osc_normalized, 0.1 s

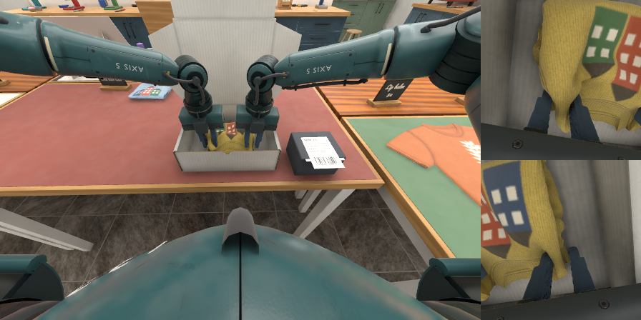R 481 -36 36, 3 7 -100, 0 -100 -7, 23. L 483 96 36, 4 -6 -100, 2 -100 6, 22. Base. Head 0 49. Camera 107 0 381, 66 0 -75, 0 -100 0

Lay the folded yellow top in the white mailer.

[0.001, -0.012, 0.001, 0.000, 0.000, 0.000, 0.50, 0.000, 0.010, 0.000, 0.007, 0.000, 0.000, 0.35, 0.000, 0.000, 0.000, 0.000, 0.000]
